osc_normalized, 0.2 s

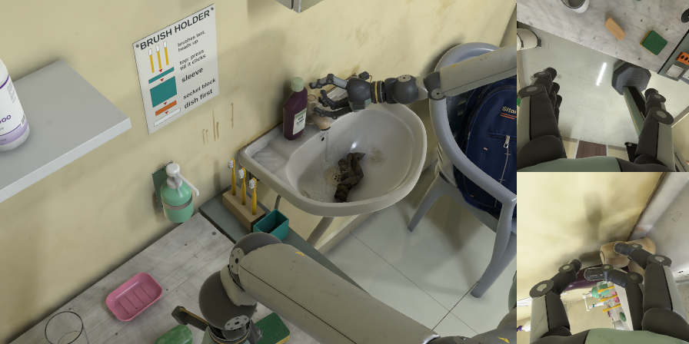R 719 -373 189, 90 32 -31, -29 -10 -95, 8, tips 0 -42 145, 23 25 146, 0 -16 121, -23 22 147. L 459 445 339, 0 0 -100, 0 -100 0, 126, tips 0 76 145, 23 -74 147, 0 -74 147, -23 -74 147. Base. Camera 233 755 1259, 34 -57 -75, -85 -53 1

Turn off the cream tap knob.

[0.005, -0.012, 0.002, -0.003, -0.006, 0.192, 0.86, 0.000, 0.000, 0.000, 0.000, 0.003, 0.005, 0.000, 0.000, 0.000, 0.000, 0.003, 0.009, 0.002, 0.000, -0.001, 0.000, 0.000, 0.000, -1.00, 0.000, 0.000, 0.000, 0.000, 0.000, 0.000, 0.000, 0.000, 0.000, 0.000, 0.000, 0.000, 0.000, 0.000, 0.000]
